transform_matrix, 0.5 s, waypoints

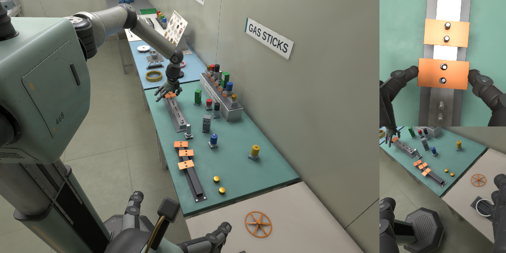R 422 -273 462, 25 77 -58, 91 -39 -13, 126, tips 0 -75 145, 23 74 147, 0 74 147, -23 74 147. L 289 685 62, -17 38 -91, 94 35 -2, 64, tips 0 42 145, 23 -87 140, 0 -39 147, -23 -88 140. Base. Camera 450 -425 798, -3 75 -67, 100 4 0
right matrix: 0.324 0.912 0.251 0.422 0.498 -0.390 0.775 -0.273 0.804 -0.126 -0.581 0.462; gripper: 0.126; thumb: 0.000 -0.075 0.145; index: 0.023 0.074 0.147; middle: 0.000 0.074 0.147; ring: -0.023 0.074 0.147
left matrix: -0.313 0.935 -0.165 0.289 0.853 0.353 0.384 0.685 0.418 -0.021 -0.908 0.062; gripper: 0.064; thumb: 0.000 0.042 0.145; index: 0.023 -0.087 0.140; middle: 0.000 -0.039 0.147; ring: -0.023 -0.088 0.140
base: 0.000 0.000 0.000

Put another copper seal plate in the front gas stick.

right matrix: 0.324 0.912 0.251 0.422 0.497 -0.390 0.775 -0.273 0.805 -0.127 -0.580 0.462
left matrix: -0.312 0.935 -0.166 0.290 0.848 0.353 0.395 0.685 0.429 -0.018 -0.903 0.044; gripper: 0.049; thumb: 0.000 0.038 0.145; index: 0.023 -0.087 0.141; middle: 0.000 -0.033 0.146
